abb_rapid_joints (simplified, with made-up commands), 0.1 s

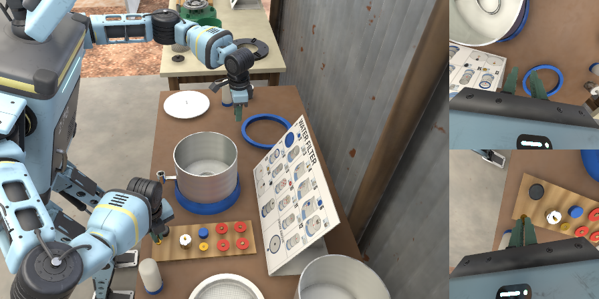R joints 89 60 -102 126 -118 72 -52, 341 -258 89, 0 1 -100, 84 55 1, 5. L joints 108 19 -93 65 88 -85 49, 607 130 222, 0 1 -100, -5 100 1, 26. Torso joints 446. Base. Camera 517 -806 962, 3 72 -69, 100 -5 -1
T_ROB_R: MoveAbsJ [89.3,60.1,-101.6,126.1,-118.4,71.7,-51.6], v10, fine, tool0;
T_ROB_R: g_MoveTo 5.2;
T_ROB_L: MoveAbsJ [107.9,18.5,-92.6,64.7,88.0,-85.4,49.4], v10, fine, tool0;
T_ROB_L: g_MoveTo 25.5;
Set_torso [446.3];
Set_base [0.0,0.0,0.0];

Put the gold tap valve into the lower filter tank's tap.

T_ROB_R: MoveAbsJ [92.3,53.7,-100.4,128.6,-115.6,76.7,-51.4], v300, fine, tool0;
T_ROB_R: g_MoveTo 0.0;
T_ROB_L: MoveAbsJ [108.1,18.6,-92.5,64.9,88.0,-85.5,49.5], v10, fine, tool0;
